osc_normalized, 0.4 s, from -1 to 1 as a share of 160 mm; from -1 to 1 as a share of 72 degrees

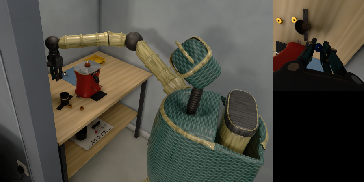R 915 -236 157, -1 0 -100, 99 -14 -1, 22. Base. Camera 58 809 991, 24 -79 -57, -93 -35 10

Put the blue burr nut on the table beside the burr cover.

[0.107, 0.113, -0.560, -0.005, 0.000, -0.585, 0.72, 0.000, 0.000, 0.000]
